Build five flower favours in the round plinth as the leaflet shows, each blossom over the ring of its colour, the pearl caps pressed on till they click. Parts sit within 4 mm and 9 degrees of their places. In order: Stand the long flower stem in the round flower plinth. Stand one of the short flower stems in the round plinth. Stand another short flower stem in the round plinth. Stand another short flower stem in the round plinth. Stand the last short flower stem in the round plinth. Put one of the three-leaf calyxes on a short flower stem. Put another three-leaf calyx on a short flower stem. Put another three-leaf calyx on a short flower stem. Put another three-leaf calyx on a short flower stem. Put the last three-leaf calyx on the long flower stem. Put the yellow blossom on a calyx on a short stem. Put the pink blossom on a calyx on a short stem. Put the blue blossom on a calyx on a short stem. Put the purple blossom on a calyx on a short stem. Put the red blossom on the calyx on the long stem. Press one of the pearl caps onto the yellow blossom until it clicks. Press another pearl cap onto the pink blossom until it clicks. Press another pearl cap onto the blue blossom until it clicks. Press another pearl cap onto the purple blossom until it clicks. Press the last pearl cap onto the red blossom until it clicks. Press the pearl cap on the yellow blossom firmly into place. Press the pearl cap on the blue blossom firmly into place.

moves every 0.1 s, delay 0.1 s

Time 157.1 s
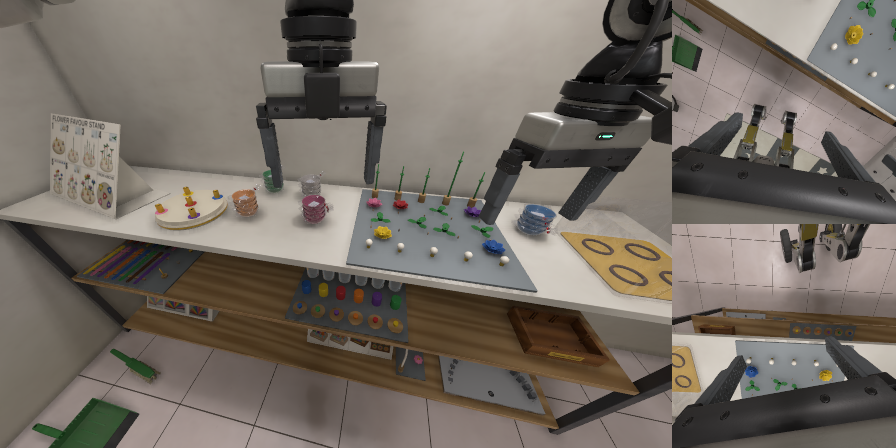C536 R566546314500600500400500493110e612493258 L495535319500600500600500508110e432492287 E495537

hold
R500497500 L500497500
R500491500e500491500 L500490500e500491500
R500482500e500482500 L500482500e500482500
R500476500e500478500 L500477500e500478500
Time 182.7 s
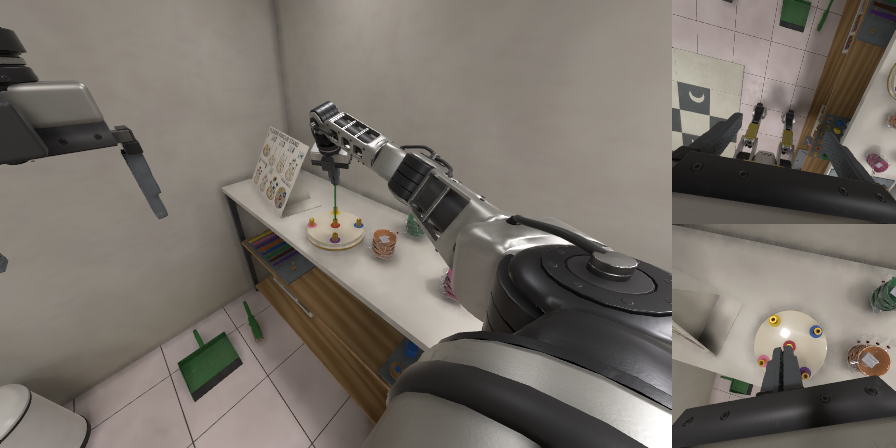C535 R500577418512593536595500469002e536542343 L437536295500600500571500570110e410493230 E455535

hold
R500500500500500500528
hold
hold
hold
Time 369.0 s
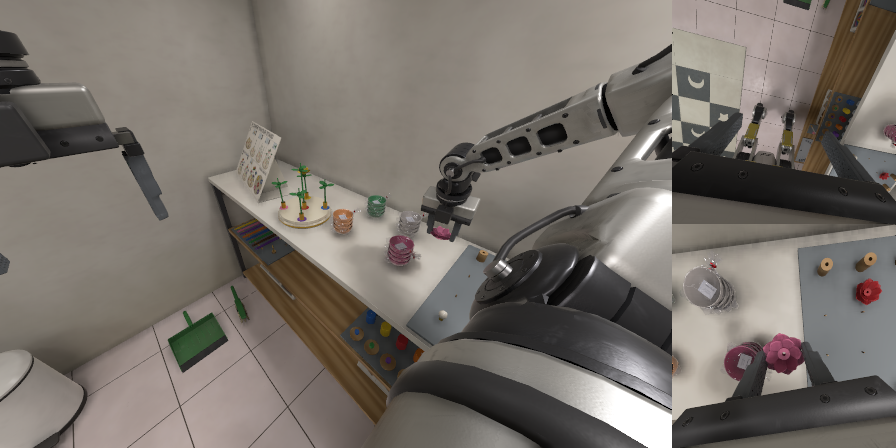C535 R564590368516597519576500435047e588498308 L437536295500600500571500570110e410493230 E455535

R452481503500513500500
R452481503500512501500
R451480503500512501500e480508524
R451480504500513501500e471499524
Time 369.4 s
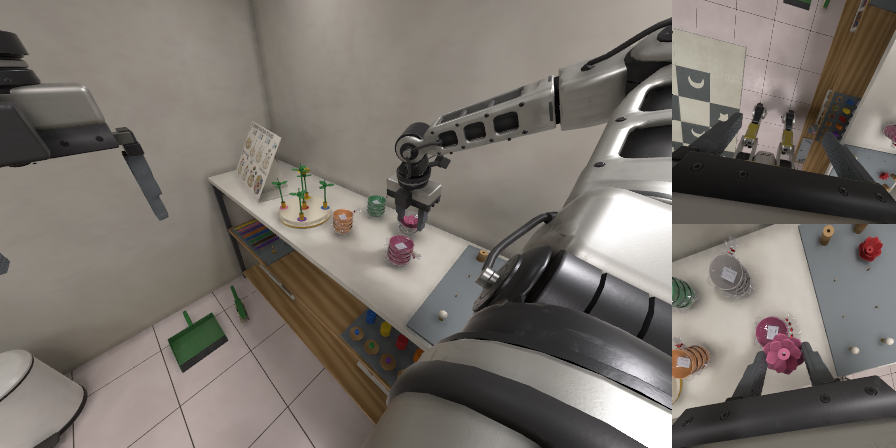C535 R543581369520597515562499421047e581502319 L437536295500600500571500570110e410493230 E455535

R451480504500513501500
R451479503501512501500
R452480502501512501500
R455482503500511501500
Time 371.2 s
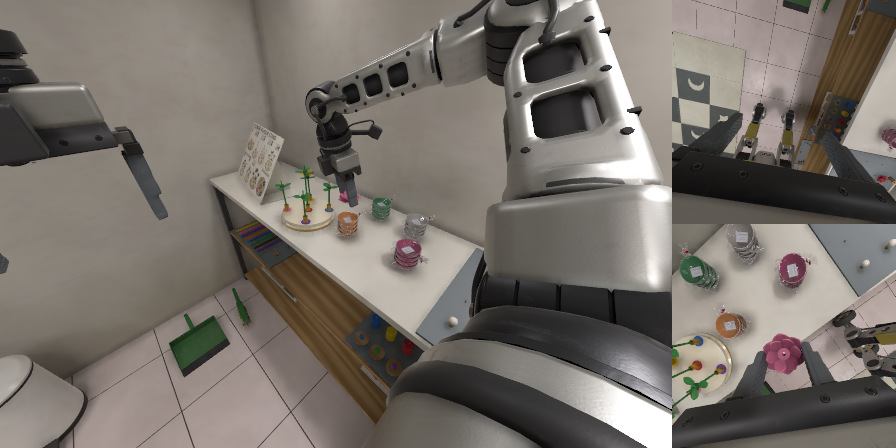C535 R508567372523597508534500406047e550492330 L437536295500600500571500570110e408493232 E455535

B556500500
B560500500
B564500500
B566500500
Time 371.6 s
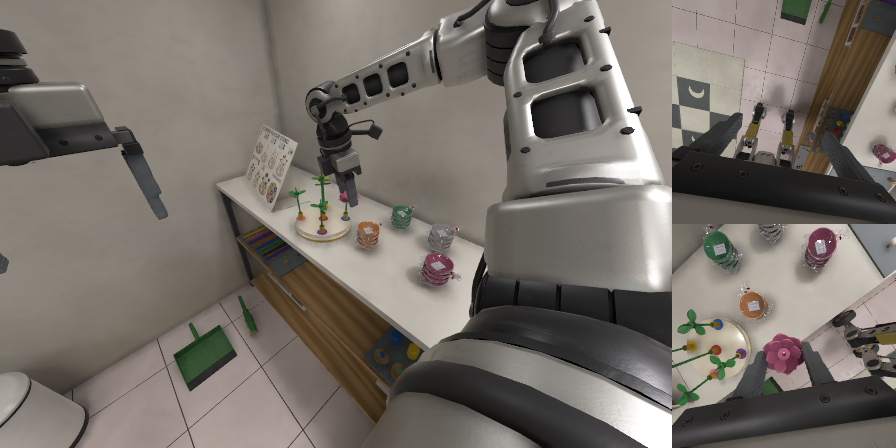C535 R508567371523597508534499406047e549492331 L437536295500600500571500570110e407493232 E455535

R499500500 B566500499
B563500499
B560500500
B554500500
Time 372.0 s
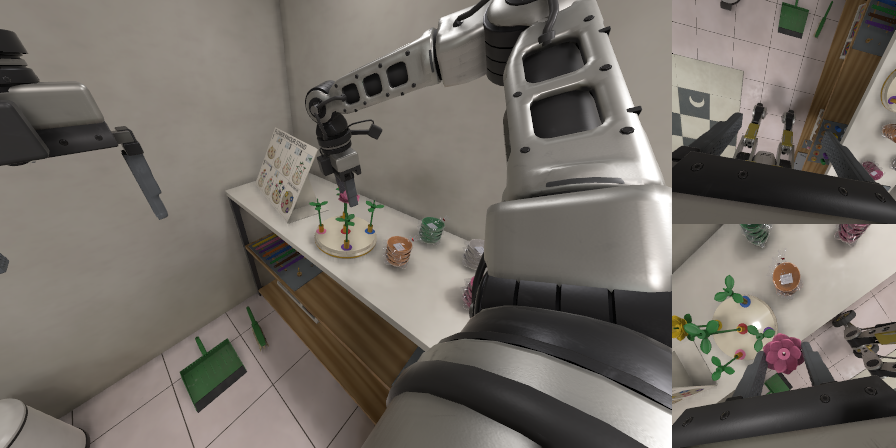C535 R508567371523597508534499406047e549492330 L437536295500600500571500570110e407493232 E455535

B548500500
B539500500
B530500500
B520500500
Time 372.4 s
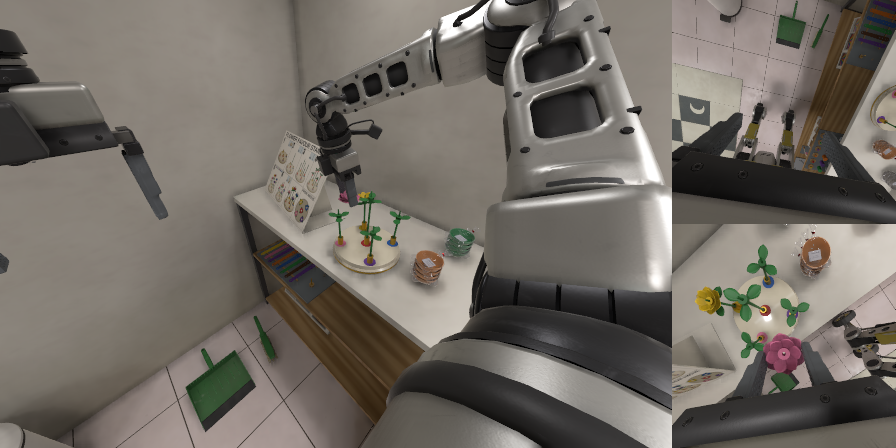C535 R508567371523597508534499406047e551492329 L437536295500600500571500570110e409493230 E455535

B510500500
hold
hold
hold
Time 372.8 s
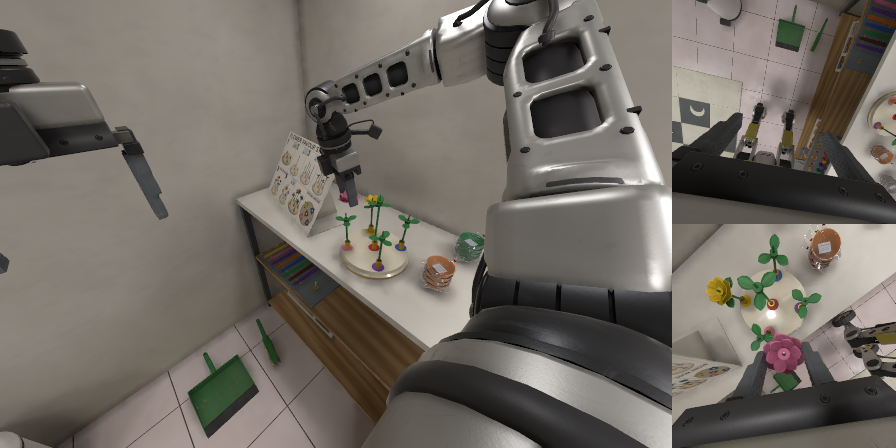C535 R508567371523597508534499406047e552492328 L437536295500600500571500570110e410493230 E455535

hold
R500509499500503500500
R500517497500507500500
R500521498500507500500
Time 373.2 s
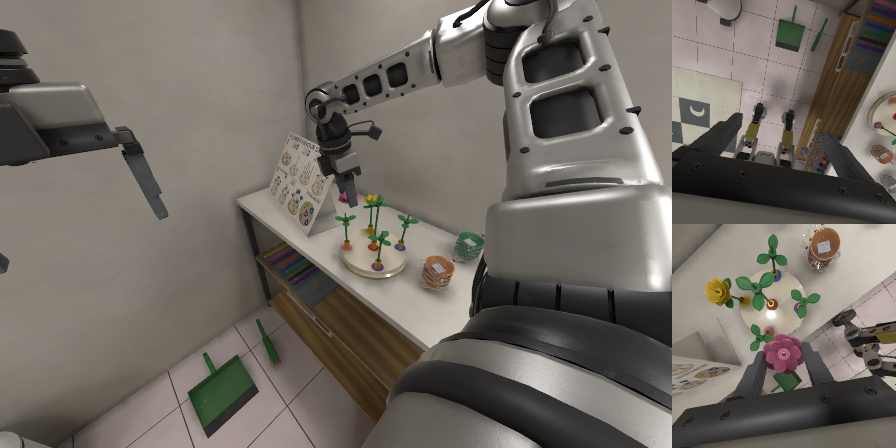C535 R508570371523597507531500405047e551493329 L437536295500600500571500570110e410493230 E455535

R500521499500505500500
R500516499
R500511499
R500507500
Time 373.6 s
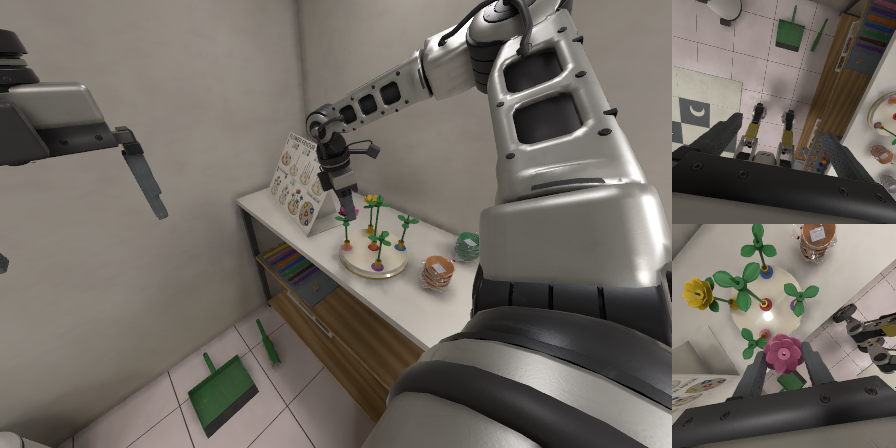C535 R508577370524597506525500403047e549495330 L437536295500600500571500570110e410493230 E455535

R500505500
R500503500
hold
hold
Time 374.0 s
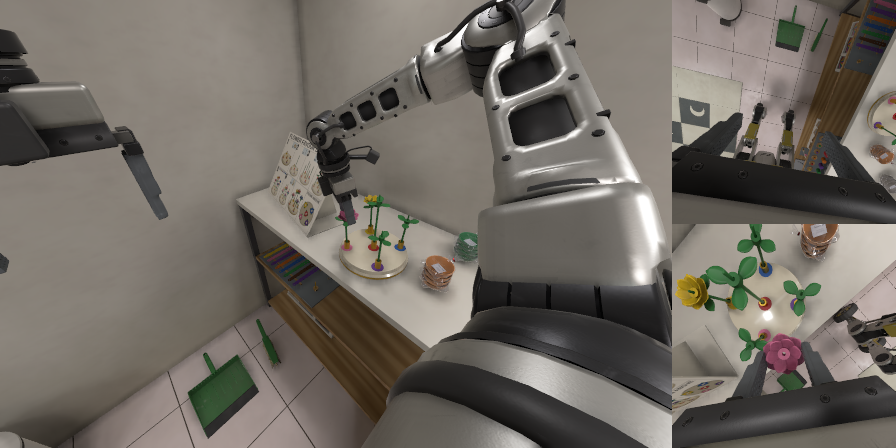C535 R508580370524597506525499403047e549495331 L437536295500600500571500570110e410493230 E455535

R500500500
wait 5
R500500499
R501500499
hold
hold
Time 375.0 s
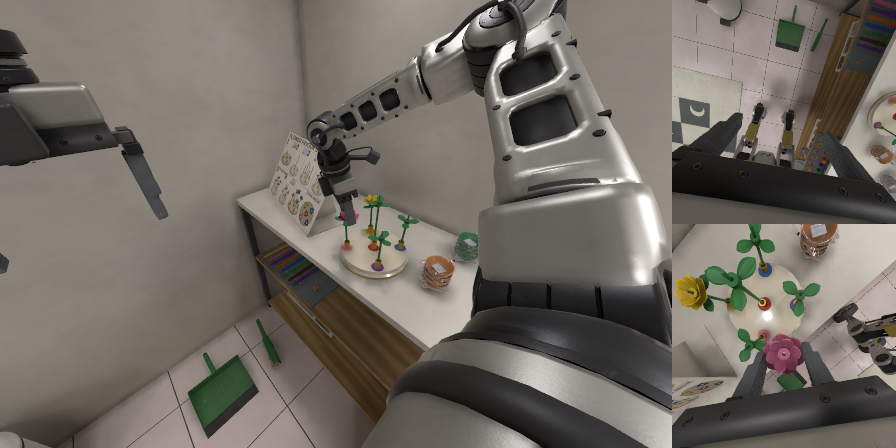C535 R508580370524597506525500403047e549495331 L437536295500600500571500570110e410493230 E455535

hold
R499500508
R498500516
R498501521
R498501523
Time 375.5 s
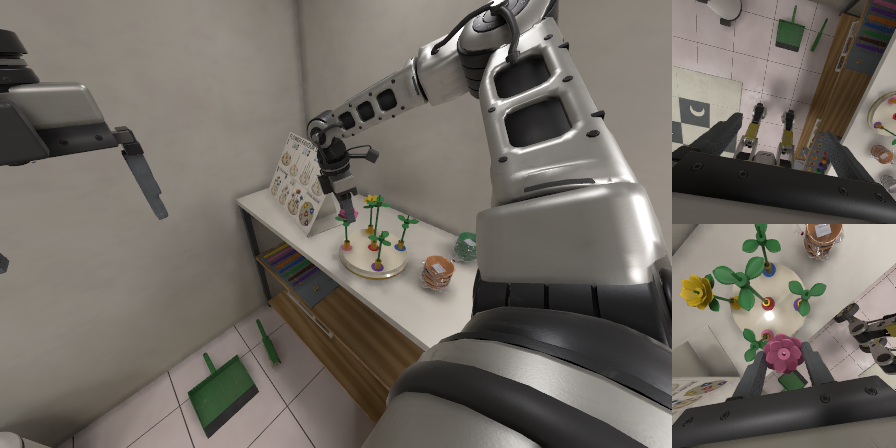C535 R507580375524597505525499403047e546497332 L437536295500600500571500570110e410493230 E455535

R499501522
R498502520
R499505517
R499507512
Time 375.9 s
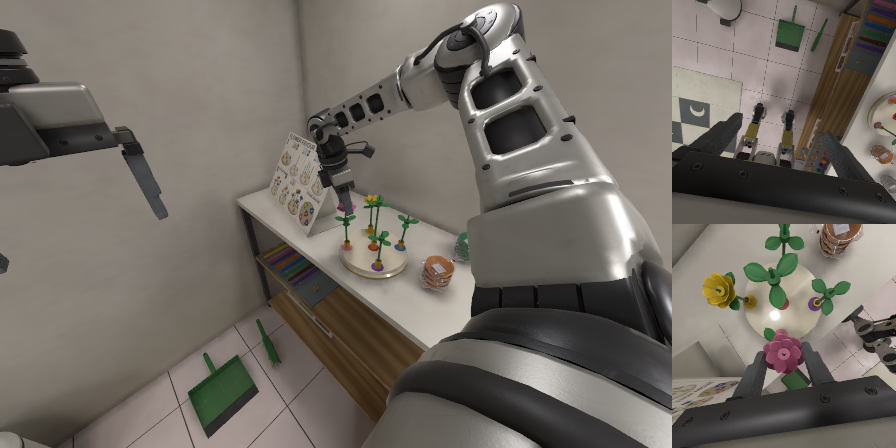C535 R507580384524597505525499403047e541501335 L437536295500600500571500570110e410493230 E455535

R499507506
R500505502
R500504500
R500504499
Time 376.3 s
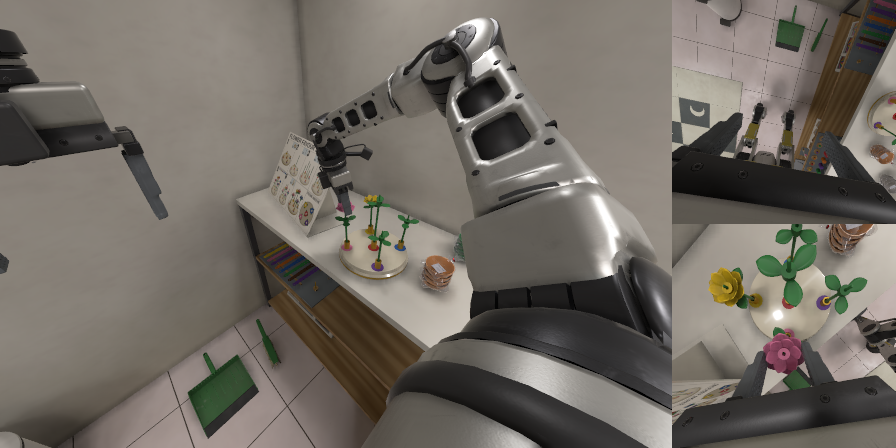C535 R507583387524597506525500403047e540502336 L437536295500600500571500570110e410493230 E455535

R500505500
R501505500
R502507500
R503509499
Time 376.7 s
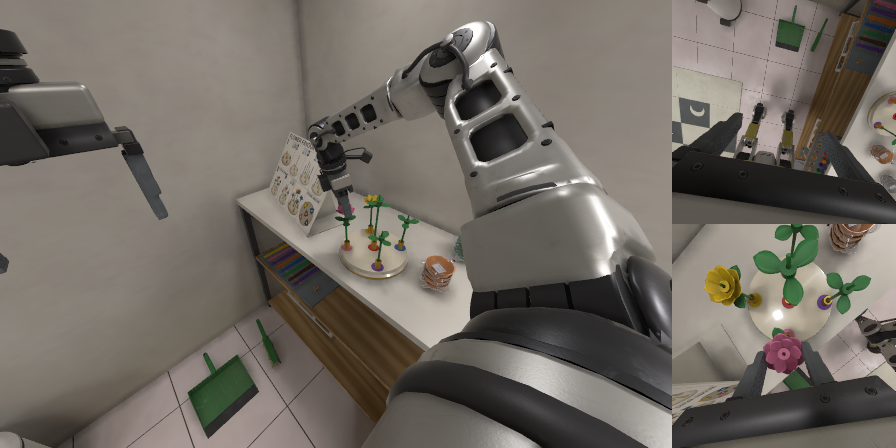C535 R507585386524597506525500403047e540503336 L437536295500600500571500570110e410493230 E455535

R504509499
R505508499
R504505499
R501502500
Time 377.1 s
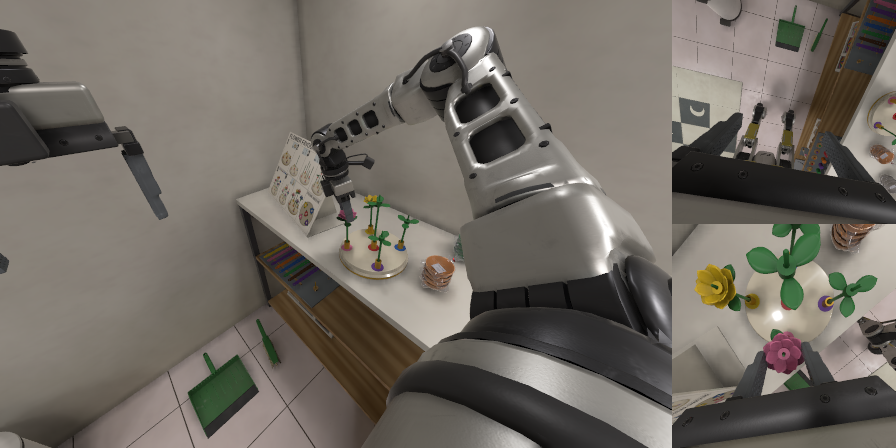C535 R509589386524597506525499403047e541504337 L437536295500600500571500570110e410493230 E455535

R500501500
hold
hold
hold
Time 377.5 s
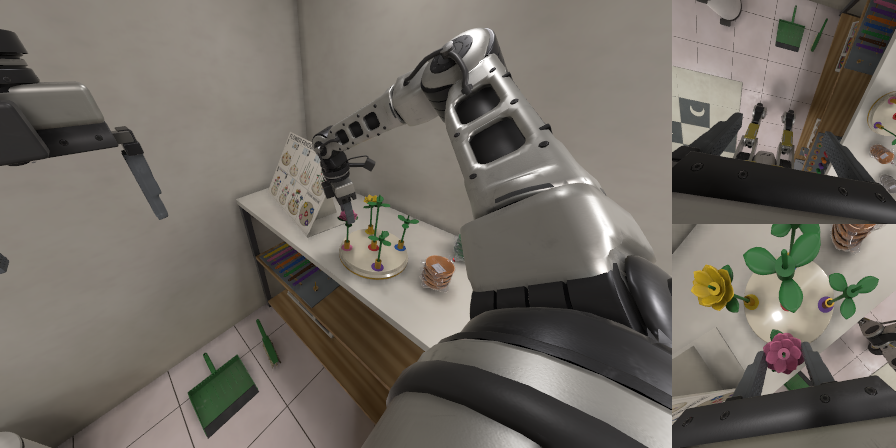C535 R509589386524597506525500403047e541504337 L437536295500600500571500570110e410493230 E455535

R500500500500500500516
hold
hold
hold
R500494500
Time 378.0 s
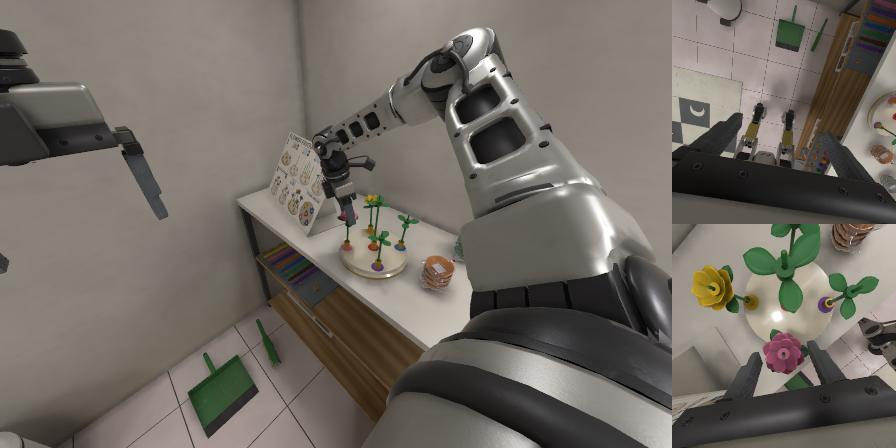C535 R509589386524597506525500403063e541504337 L437536295500600500571500570110e410493230 E455535

R500484500e506496498
R500471500500501500500
R499459500500502501500
R499459500500503502500
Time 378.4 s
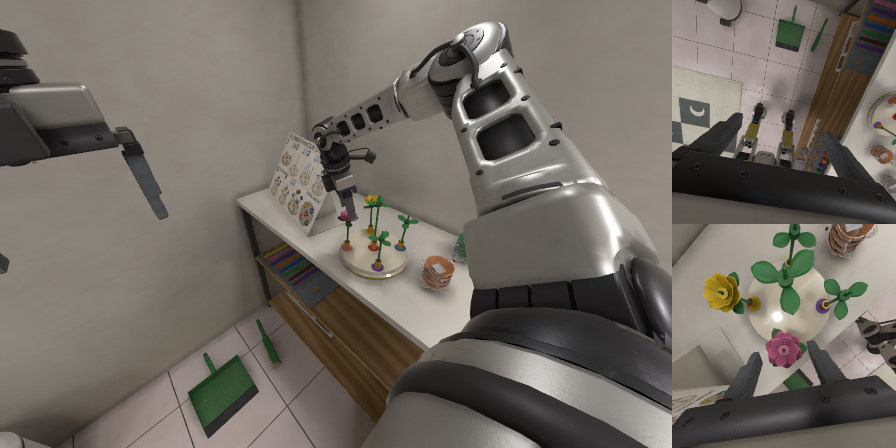C535 R509580386523597506524500403063e544500334 L437536295500600500571500570110e410493230 E455535

R500469500500503502500
R500482500
R500493500
hold
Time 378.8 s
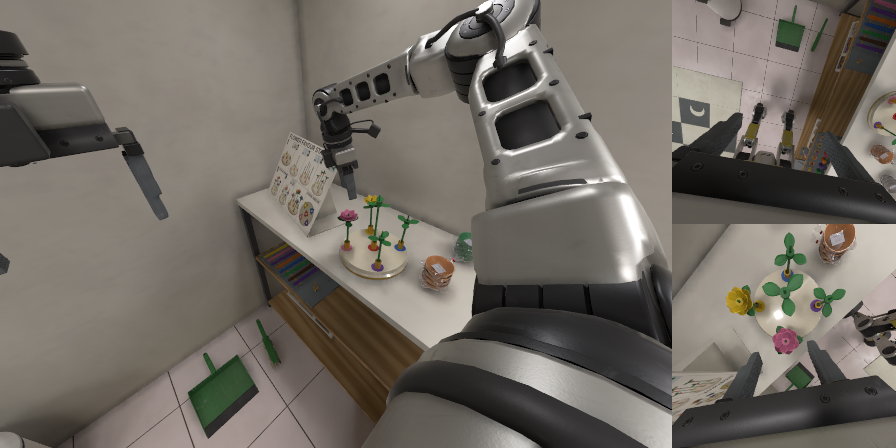C535 R508568386521598505521500402063e545497332 L437536295500600500571500570110e410493230 E455535

hold
hold
B499500500
B496500500
B492500500
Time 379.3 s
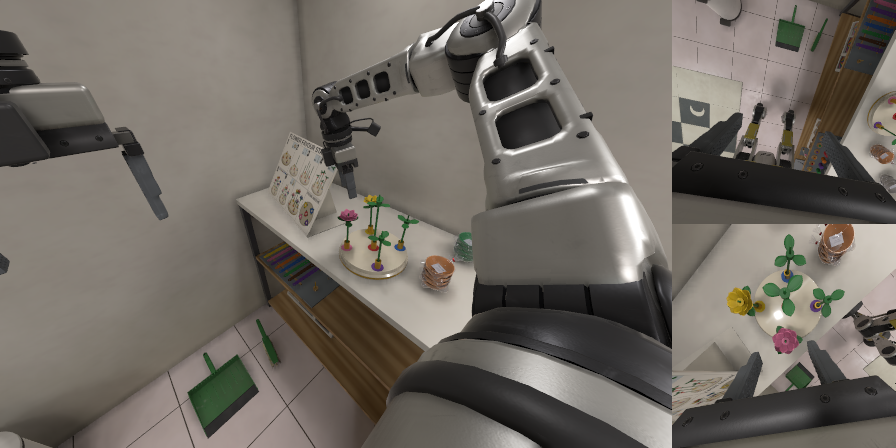C535 R509568386522598505521500402063e545497332 L437536295500600500571500570110e410493229 E455535

B486500500
B480500500
B475500500
B469500500
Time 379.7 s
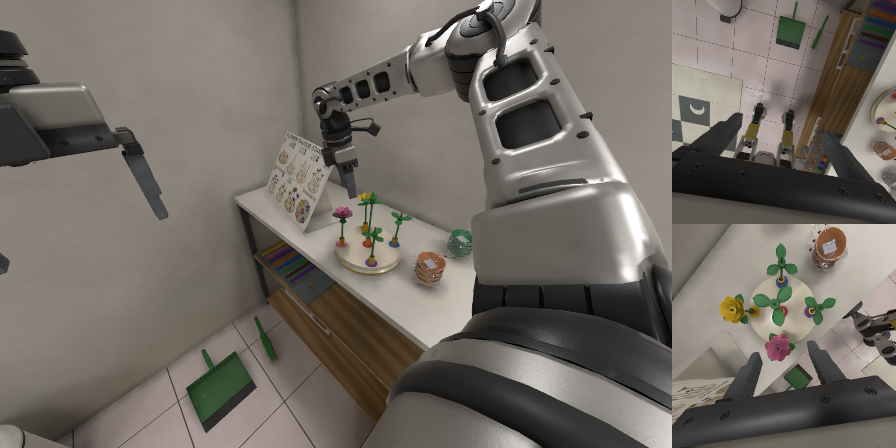C535 R509568386522598505521500402063e545497332 L437536295500600500571500570110e410493230 E455535

B464500500
B459500501
B455500501
B450500500
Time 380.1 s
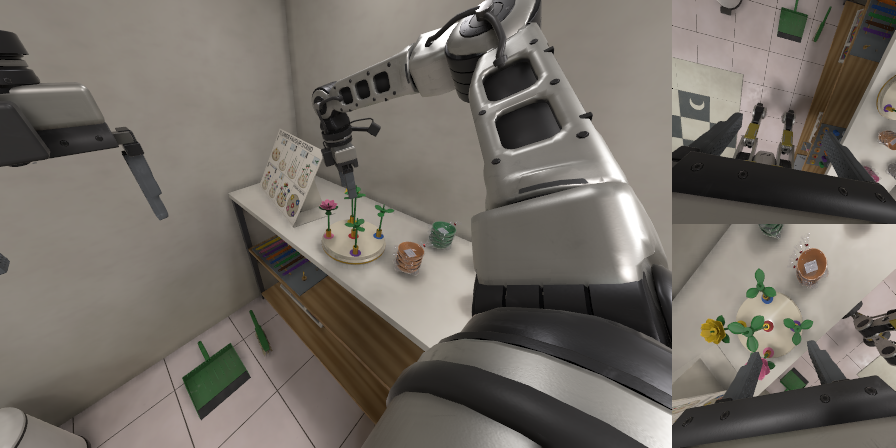C535 R509568386522598505521500402063e545497332 L437536295500600500571500570110e410493229 E455535

B446500500
B442500500
B439500501
B436500501
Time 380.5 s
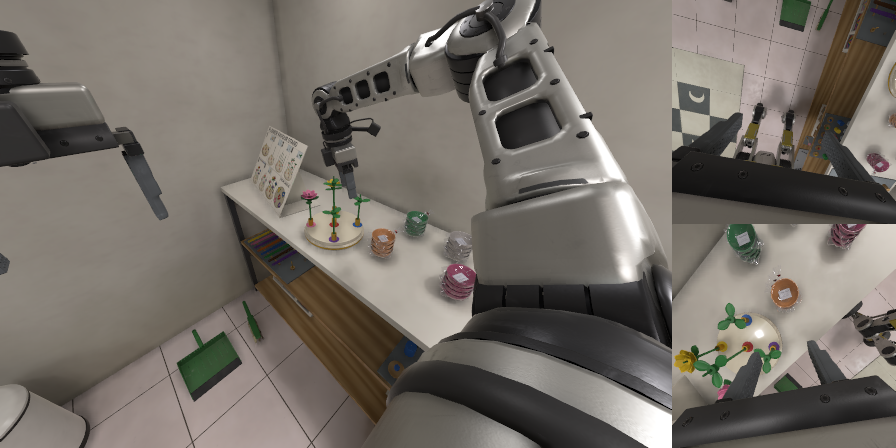C535 R509568386522598505521500402063e545497332 L437536295500600500571500570110e410493230 E455535

B434500500
B432500500
B430500500
B428500501
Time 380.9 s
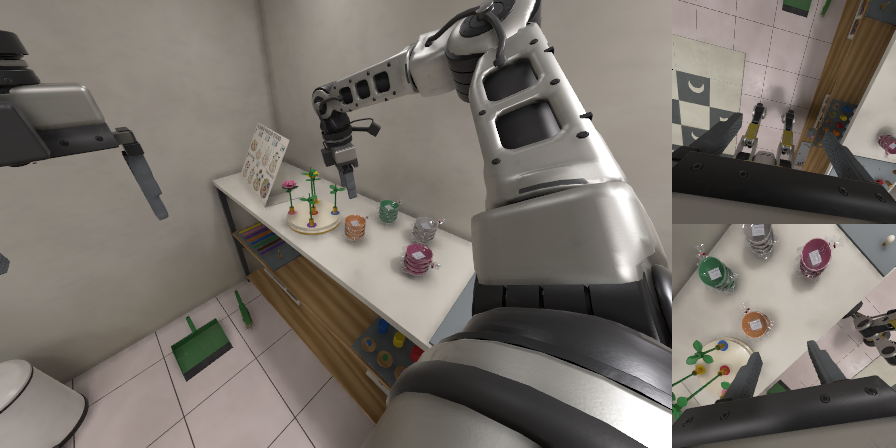C535 R509568386521598505521500402063e545497332 L437536295500600500571500570110e410493229 E455535

B428500501
B428500501
B428500500
B428500500
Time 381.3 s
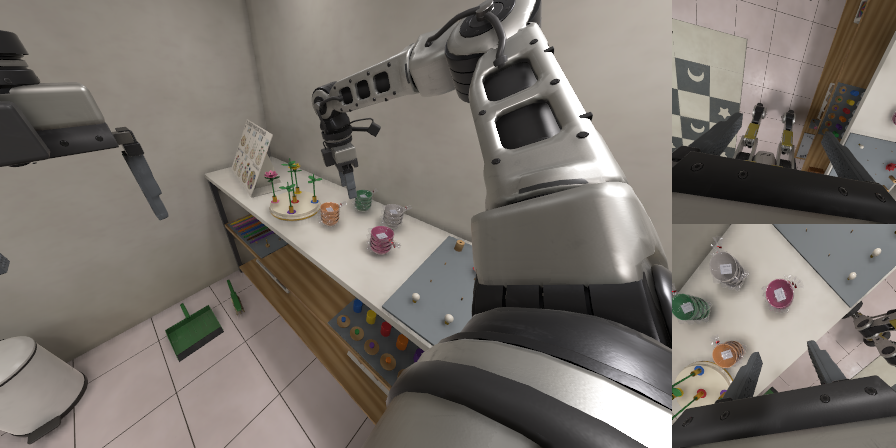C535 R509568386521598505521500402063e545497332 L437536295500600500571500570110e410493230 E455535

B429500500
B431500501
B433500501
B436500500
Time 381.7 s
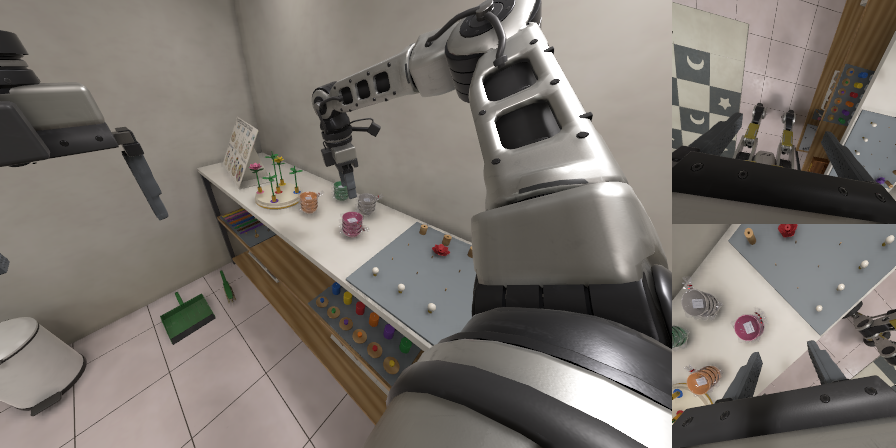C535 R508568386521598505521500402063e545497333 L437536295500600500571500570110e410493230 E455535

B438500500
B441500500
B445500501
B450500501
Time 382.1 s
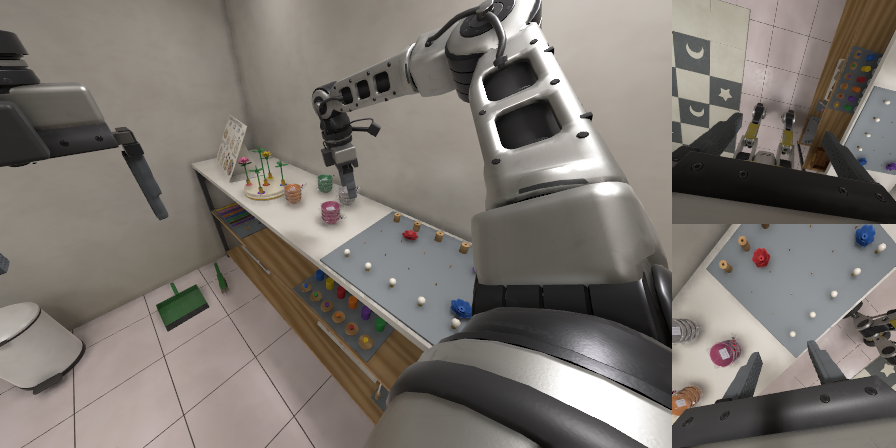C535 R508568386521598505521500402063e545497333 L437536295500600500571500570110e409493230 E455535

B454500500
B458500500
B463500500
B468500500
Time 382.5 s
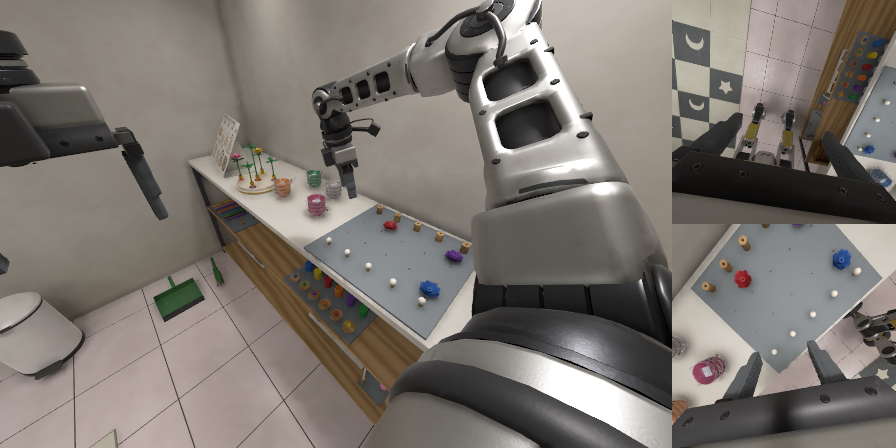C535 R508568386521598505521500402063e545497333 L437536295500600500571500570110e409493230 E455535

B473500500
B479500500
B485500500
B490500500
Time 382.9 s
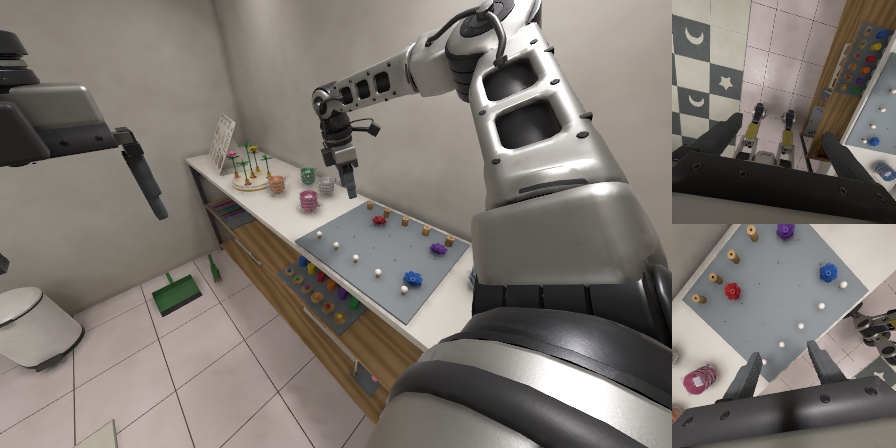C535 R508568386521598505521500402063e545497333 L437536295500600500571500570110e409493230 E455535

hold
hold
hold
hold
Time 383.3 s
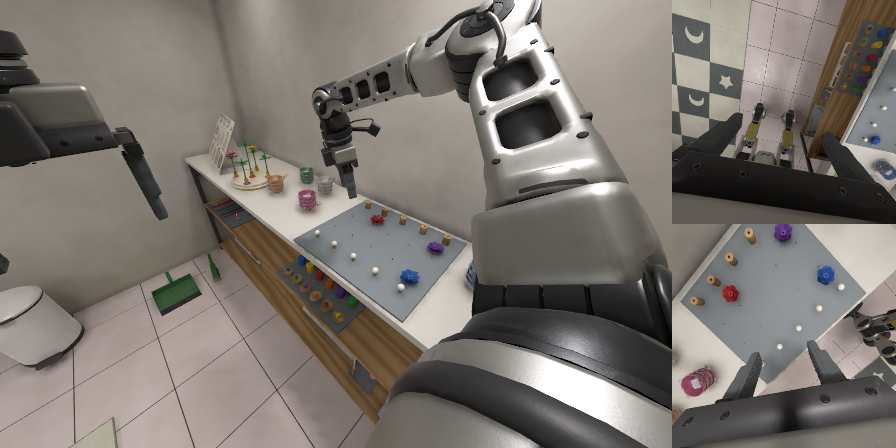C535 R509568386521598505521500402063e545497332 L437536295500600500571500570110e410493229 E455535

hold
R508506495500501500500
R517513489500502501500
R528520483500503502500
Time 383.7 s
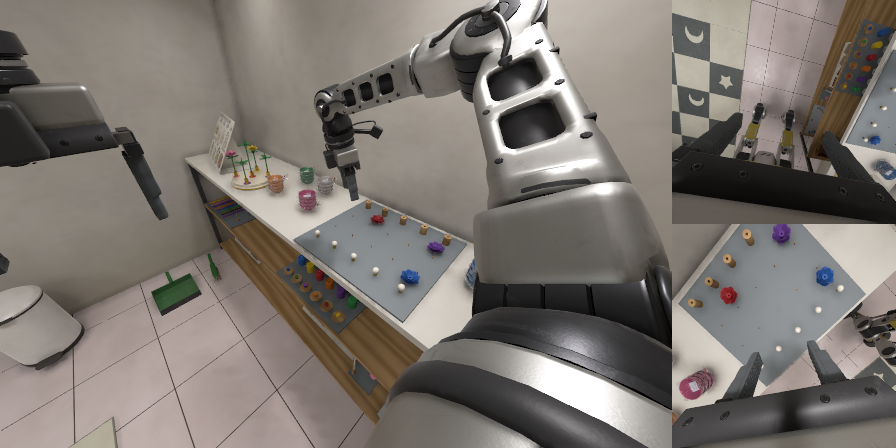C535 R512571383521598505520500402063e550497332 L437536295500600500571500570110e410493230 E455535

R535526479500504502500
R538529477499505502500
R538529476499505502500
R538529476499504502500
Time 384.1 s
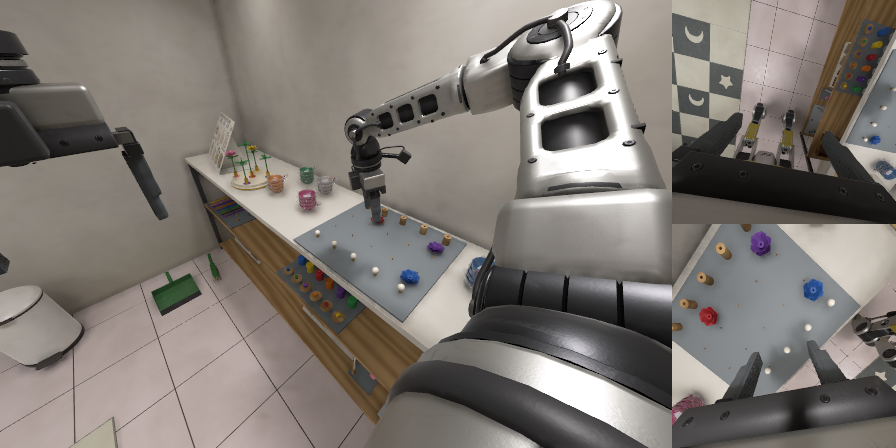C535 R528583374518598503513501401063e568501327 L437536295500600500571500570110e410493230 E455535

R537529476499504502500
R535529477499504501500
R533529479499504501500
R530530481500504501500
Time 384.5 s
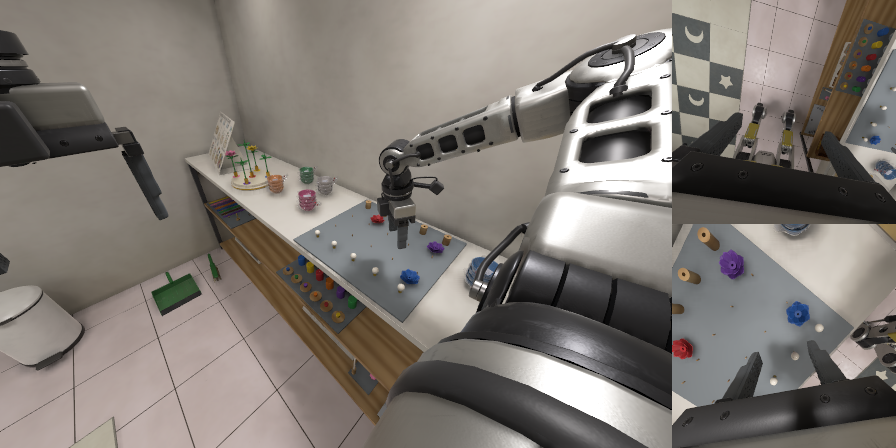C535 R543596364515599501507500400063e581506321 L437536295500600500571500570110e410493230 E455535

R527529483500503501500
R520527488499502500500
R511523493499502500500
R505518497500501500500
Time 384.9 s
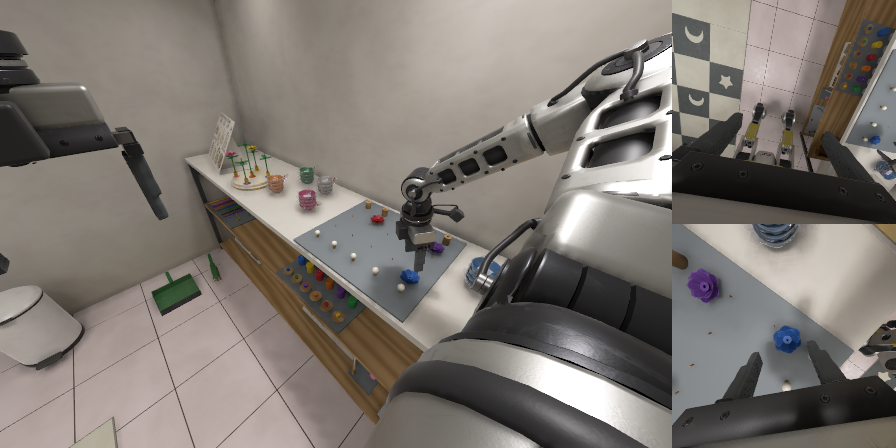C535 R552608358514599500503500400063e583507320 L437536295500600500571500570110e410493230 E455535

R501511499
R501507500
R500505500
R500503500
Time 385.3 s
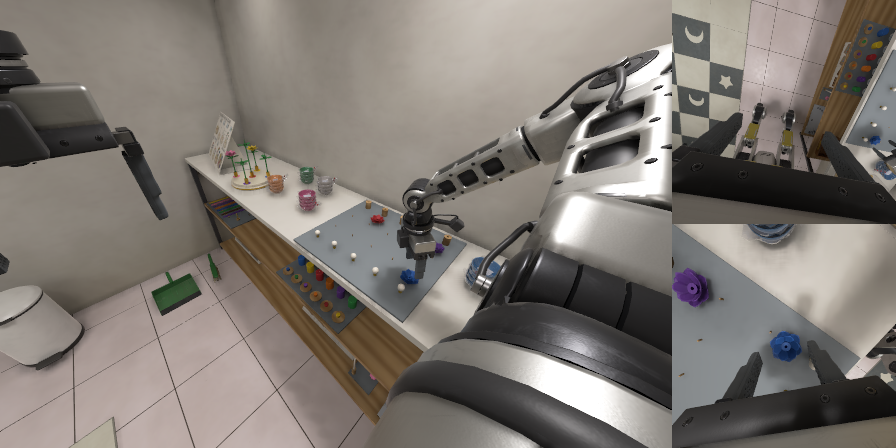C535 R553612358514599500503500400063e583509321 L437536295500600500571500570110e410493230 E455535

hold
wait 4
R499500501
hold
hold
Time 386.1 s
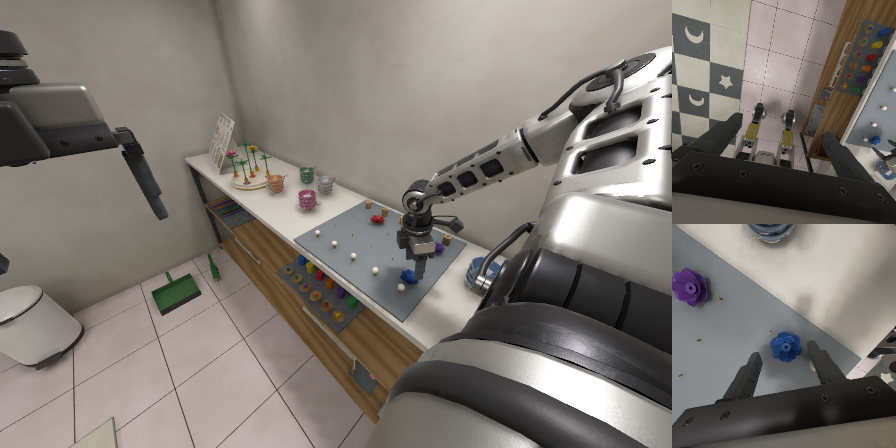C535 R552612358514599500503500400063e583509321 L437536295500600500571500570110e410493230 E455535

hold
R498510499
R496519499
R497523499
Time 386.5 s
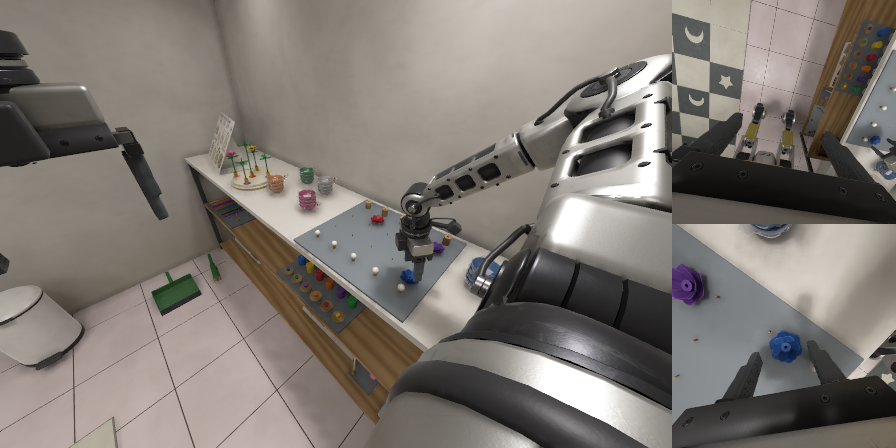C535 R551617358514599500503500400063e584513322 L437536295500600500571500570110e410493230 E455535

R499520500
R499513500
R500505500
hold
